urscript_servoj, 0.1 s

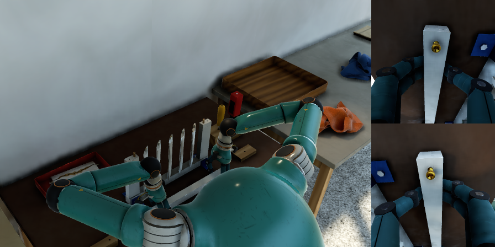R joints 81 84 -73 123 -93 64 54, 406 -243 781, -1 18 -98, -100 -7 -1, 22, tips 0 -20 145, 12 18 146, -12 18 146. L joints 94 51 -80 122 -105 72 98, 385 39 783, 2 -18 -98, 100 8 1, 22, tips 0 21 144, 12 -18 146, -12 -18 146. Torso joints 408. Base. Camera -460 610 1935, 63 -50 -60, -59 -81 6
servoj([1.4054, 1.4684, -1.2689, 2.1516, -1.6268, 1.1143, 0.9384]) # right
rq_move(211) # right
set_thumb([0.000, -0.020, 0.145]) # right
set_index([0.012, 0.018, 0.146]) # right
set_middle([-0.012, 0.018, 0.146]) # right
servoj([1.6487, 0.8851, -1.3917, 2.1318, -1.8413, 1.2572, 1.7128]) # left
rq_move(211) # left
set_thumb([0.000, 0.021, 0.144]) # left
set_index([0.012, -0.018, 0.146]) # left
set_middle([-0.012, -0.018, 0.146]) # left
set_torso([0.408])
set_base([0.000, 0.000, 0.0000])

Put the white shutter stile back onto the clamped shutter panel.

servoj([1.4137, 1.4764, -1.2615, 2.1586, -1.6140, 1.1237, 0.9382]) # right
rq_move(241) # right
set_thumb([0.000, 0.007, 0.131]) # right
set_index([0.012, -0.004, 0.137]) # right
set_middle([-0.012, -0.002, 0.137]) # right
servoj([1.6564, 0.8929, -1.3828, 2.1409, -1.8278, 1.2648, 1.7136]) # left
rq_move(240) # left
set_thumb([0.000, -0.005, 0.132]) # left
set_index([0.012, 0.001, 0.138]) # left
set_middle([-0.012, 0.003, 0.138]) # left
